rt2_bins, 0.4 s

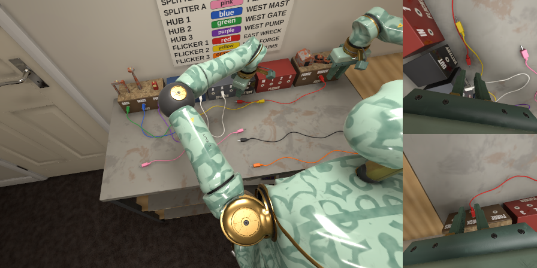R 604 -239 106, 7 0 -100, 0 100 0, 22. L 615 127 87, 17 5 -98, -79 60 -11, 21. Base. Camera 83 296 692, 51 2 -86, -13 -99 -9

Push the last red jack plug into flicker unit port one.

0 128 128 128 128 128 128 204 130 121 116 123 127 183 206 128 128 128
